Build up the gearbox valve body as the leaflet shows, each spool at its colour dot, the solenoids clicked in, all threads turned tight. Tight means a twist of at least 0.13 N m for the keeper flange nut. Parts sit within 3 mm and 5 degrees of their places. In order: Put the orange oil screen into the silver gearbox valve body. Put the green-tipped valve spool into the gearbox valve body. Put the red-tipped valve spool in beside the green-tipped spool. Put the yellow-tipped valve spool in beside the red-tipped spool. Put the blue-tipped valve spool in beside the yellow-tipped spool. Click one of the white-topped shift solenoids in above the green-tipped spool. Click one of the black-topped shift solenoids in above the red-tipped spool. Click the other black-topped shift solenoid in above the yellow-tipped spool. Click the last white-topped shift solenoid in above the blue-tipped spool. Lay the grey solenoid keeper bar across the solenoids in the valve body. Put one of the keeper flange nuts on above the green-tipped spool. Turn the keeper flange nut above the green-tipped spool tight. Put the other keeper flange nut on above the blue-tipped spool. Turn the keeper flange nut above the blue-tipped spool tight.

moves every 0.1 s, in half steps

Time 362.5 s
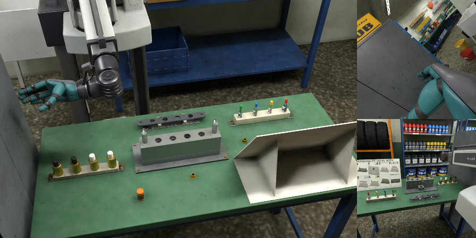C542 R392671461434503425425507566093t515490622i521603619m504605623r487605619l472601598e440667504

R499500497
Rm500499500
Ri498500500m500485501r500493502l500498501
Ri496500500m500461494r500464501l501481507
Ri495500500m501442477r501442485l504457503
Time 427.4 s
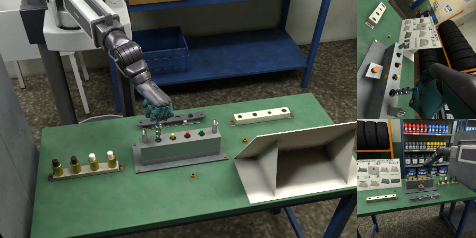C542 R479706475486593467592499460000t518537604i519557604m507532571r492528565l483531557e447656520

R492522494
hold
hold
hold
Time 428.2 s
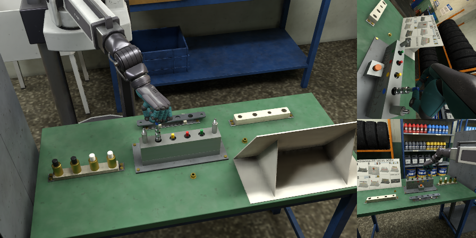C542 R479708474486593467592500460000t518537604i519557604m507532571r492528565l483531557e447658520

hold
R499502497504500502500
R501506498505500503500
R501510498
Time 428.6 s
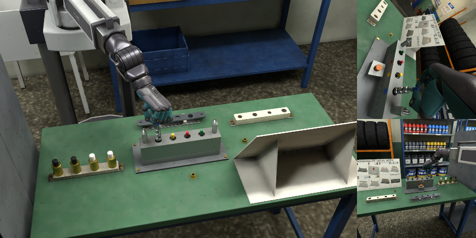C542 R479709474485594469592502460000t518537604i519557604m507532571r492528565l483531557e447658519

R498514499
R496514498
R496512498
R499510497
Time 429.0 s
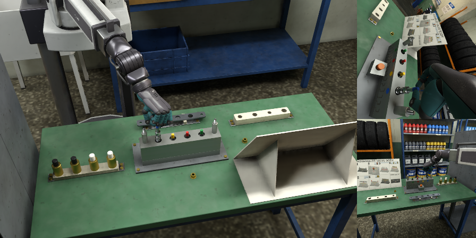C542 R479712474484594469592502460000t518537604i519557604m507532571r492528565l483531557e447661519

R499506497
R498504499
R498504499
hold
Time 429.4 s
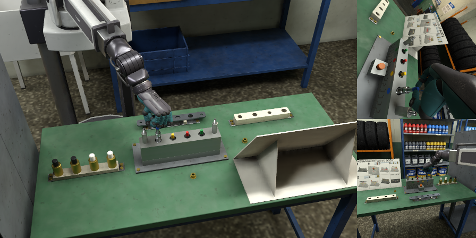C542 R479713474484594469592502460000t518537604i519557604m507532571r492528565l483531557e448662519

hold
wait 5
R498506499
R498514499
R496522498
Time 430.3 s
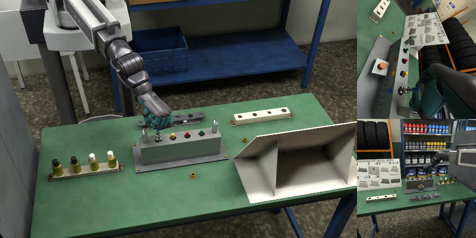C542 R479716474484594469592502460000t518537604i519557604m507532571r492528565l483531557e448663519

R497528496i501493496m500501499r500501498
R499532497
R498532499
R498528499
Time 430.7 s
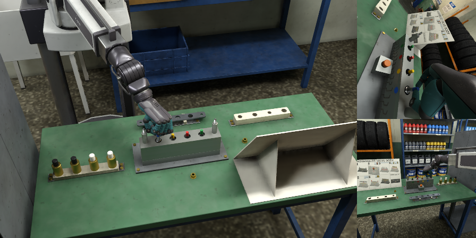C542 R479722474484594469592502460000t518537604i519557604m507533570r493529564l483531557e448669519

R498522499
R498514499
R498508499
hold
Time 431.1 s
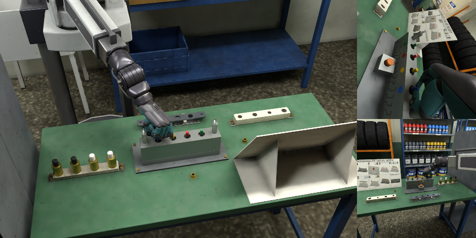C542 R479726474485594469592502460000t518537604i519557604m507533570r493529564l483531557e448672519

hold
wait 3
R498502499t500502499i501497498r500500499
Rt500500499i500500501r500499500l501500500
Rt500499500i500501500r499500500l499500500
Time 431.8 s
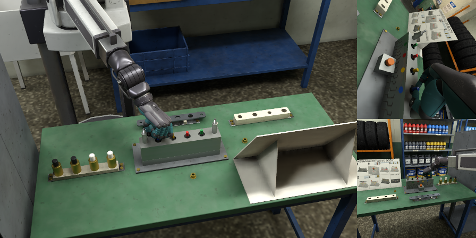C542 R479726474485594469592502460000t518536604i519558605m507533570r493529564l483531556e448672519

Rt500499500r500501500l499500500
Rt500499500i500501500r500501500l500500501
Rt500498500l501500500
Rt500494500i499505501m500500501l501500501
Rt500492500i498509501m500502505r500499505l500500506
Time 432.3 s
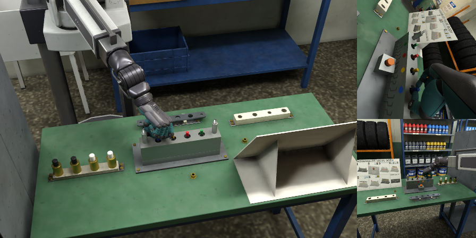C542 R479726474485594469592502460000t518532604i519561605m507533571r493529565l483531557e448672519

Rt500495499i499507500m500501510r499500506l500500505
Rt500499500i500503500m500502512l500501509
R499498497t500499500i500501500r499500503l500500504
R499494497t499496500i499504500m499502504r500501503l500500505
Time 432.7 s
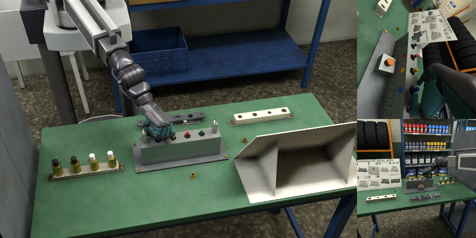C542 R479726474484594469592502460008t518528604i518567605m507535583r492529572l482531564e448672519

R496486498t499493501i499508500m499501503r500501503l500500505
R496474498m500501503r500501503
R497458496r499501503
R495438497501502498500t500499500m500501502r499501503l500501502
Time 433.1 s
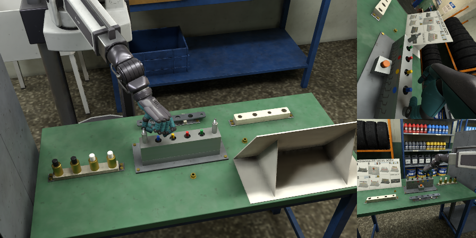C542 R479718474485594469592502460018t517521605i517574605m507536586r491531576l482531569e447667519

R479428493503506499500
R447430486503512499500
R416458479501518498500l501501501
R398508475502522496500
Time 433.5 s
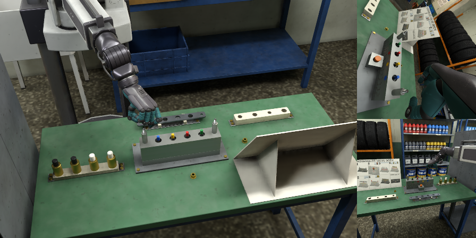C542 R466707471483594472587501451019t517521605i517575605m506537587r491532578l482532570e440657519

R395546473502524496500
R397564474503524499500
R405568478503522499500
R418570480501518498500
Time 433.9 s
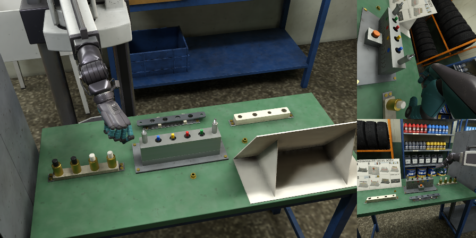C542 R445721467481595477578500437019t517521605i517575605m506537587r491532579l482532570e425666517

R438564484500512500500
R464548491
R484532496
R495516497500502500500
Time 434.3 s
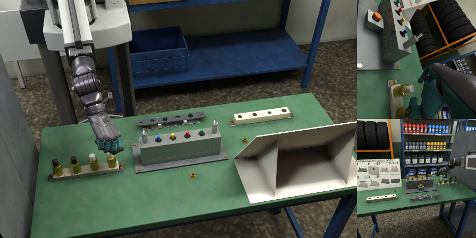C542 R438730465480595477575500434019t517521605i517575605m506537587r491532579l482532570e419674515

hold
hold
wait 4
R501506498t500503499i500497500
R501512498t500505499i500495500
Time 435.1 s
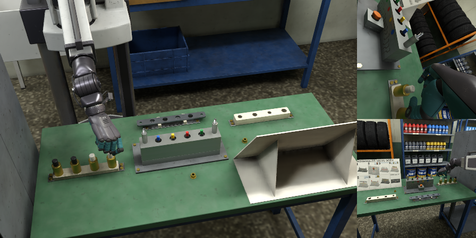C542 R438730465480595477575500434018t517522605i517574605m506537587r491532579l482532570e419675515

R501520498i500495500
R501522498t501504500i501495500
R501518498i501495500
R499512497i501495500
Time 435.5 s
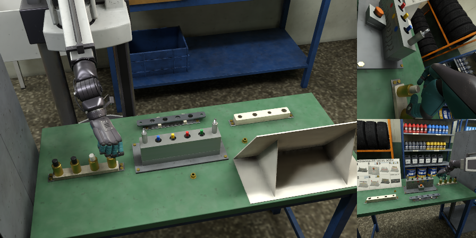C542 R439734465480595477575500434010t517527604i518568605m506537587r491532579l482532570e419679515

R498506499t500502500i500495499
Rt500503500i500495499
Rt500503500i501495499
Rt500503500i500500499
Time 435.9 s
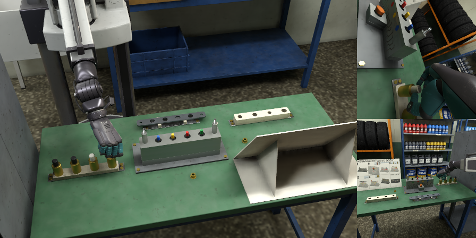C542 R439735465480595477575500434004t518530604i518562605m506537587r491532579l482532570e419679515

Rt500503500i500501500
Rt500500499i500498499
Rt500501498i501494498m500499497r500499497l501500498
Rt500503498i501493497m500498496r501499496l501499496
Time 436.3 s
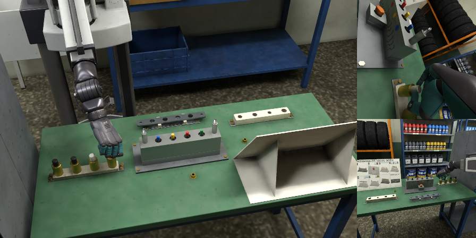C542 R439735465480595477575500434003t518531604i519561604m506536586r491531578l482532570e419679515

Rm500498496l502499496
R499500497t501505498i501495498m500498496r500499496l502499496
Rm500498496r500499496l502500496
Rt500504498i501494497m500499496r500499496l501499496
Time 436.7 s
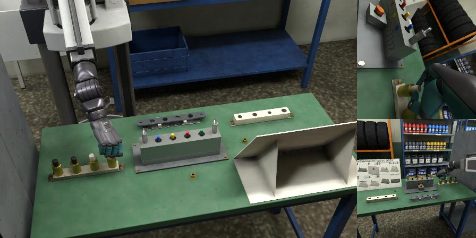C542 R439735465480595477575500434000t518533604i519561605m506534581r492530574l484531564e419679515

Rm500499496r500499496l501499496
Rm500499496r500499496l500500497
R498498499m500499496r500499496
R498488499m501499496r500499496l500500498
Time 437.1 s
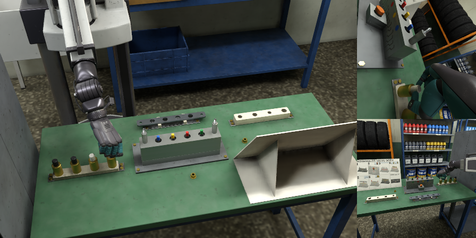C542 R439735465480595478575500434000t518533604i518561605m506533576r492529569l484530560e419679515

R499472497m501499496r500499496l500500498
R501448498
R500426500500498500500m500500497r500500496l500501499
R510402498500496500500
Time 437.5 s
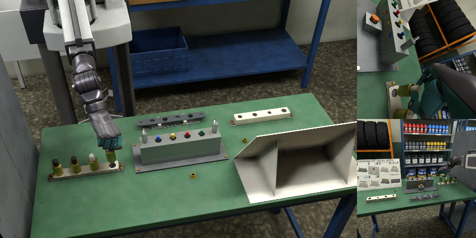C542 R439724465480595477575500434000t518533604i518561605m507532572r492528566l483530557e419671516

R524390497500496500500
R555400494500494500500
R584420494500490500500
R607450492500486500500
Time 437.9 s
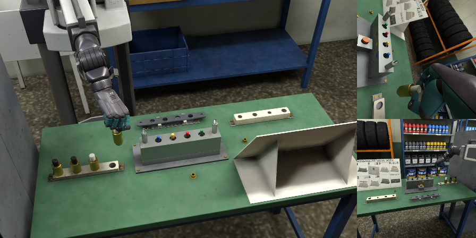C542 R450703464481595476578500438000t518533604i518561605m507532571r492528565l483531556e428654514

R620476494501484498500
R623494501501484498500
R624498508501482498500
R623498519501480498500
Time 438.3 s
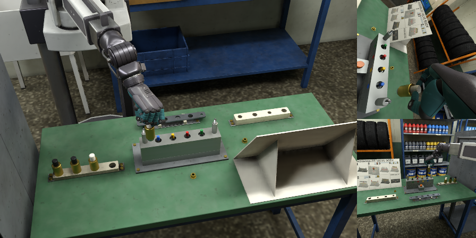C542 R477700465484595474585501448000t518533604i518561605m507532571r492528565l483531556e448651511

R622498529501482498500
R615500544499484497500
R610502552499484497500
R596510554501486498500
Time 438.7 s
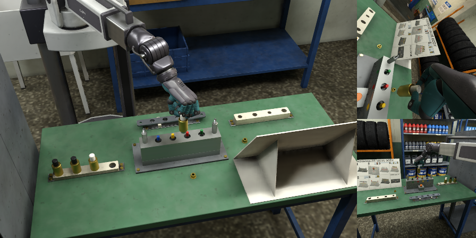C542 R503700474487595472591501459000t518533604i518561605m507532571r492528565l483531556e467651515

R583520548501488498500
R553528532501492498500
R526528516501496498500
R507518504
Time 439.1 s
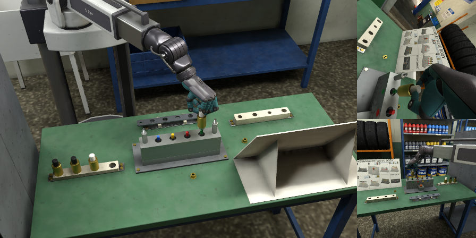C542 R516705481489595472593501464000t518533604i518561605m507532571r492528565l483531556e477655520

hold
hold
hold
hold
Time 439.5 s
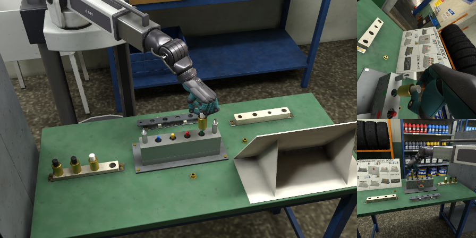C542 R516706481489595472594500465000t518533604i518561605m507532571r492528565l483531556e477656520

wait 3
R498498499
hold
hold
R499500497501500503500
R497502496503500506500
